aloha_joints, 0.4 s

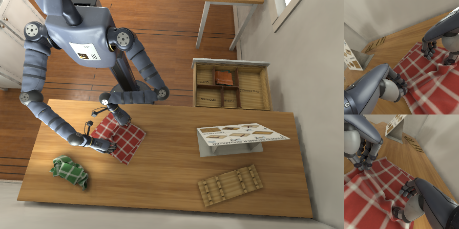R joints 73 8 -94 61 104 -43 -26, 566 100 171, -17 9 -98, 35 94 3, 43, tips 15 18 124, 21 76 125, 4 76 126, -12 77 122, -27 78 109. L joints 51 39 -76 125 24 -115 117, 443 176 200, 4 -2 -100, -70 -72 -2, 0, tips 15 -36 124, 22 -48 125, 4 -47 125, -13 -47 122, -28 -49 109. Torso joints 748. Base. Camera 681 488 1202, -30 0 -95, -5 100 1
[0.891, 0.676, -1.334, 2.177, 0.415, -2.011, 2.045, 0.00, 0.015, -0.036, 0.124, 0.022, -0.048, 0.125, 0.004, -0.047, 0.125, -0.013, -0.047, 0.122, -0.028, -0.049, 0.109, 1.267, 0.146, -1.632, 1.058, 1.818, -0.759, -0.450, 0.45, 0.015, 0.018, 0.124, 0.021, 0.076, 0.125, 0.004, 0.076, 0.126, -0.012, 0.077, 0.122, -0.027, 0.078, 0.109, 0.748, 0.000, 0.000, 0.000]

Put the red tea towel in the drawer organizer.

[0.891, 0.676, -1.334, 2.177, 0.414, -2.011, 2.046, 0.01, 0.016, -0.052, 0.118, 0.020, -0.038, 0.122, 0.004, -0.044, 0.123, -0.013, -0.047, 0.122, -0.028, -0.049, 0.109, 1.283, 0.149, -1.627, 1.069, 1.817, -0.770, -0.434, 0.46, 0.015, 0.017, 0.124, 0.021, 0.076, 0.125, 0.004, 0.077, 0.126, -0.012, 0.078, 0.122, -0.027, 0.079, 0.109, 0.748, 0.000, 0.000, 0.000]
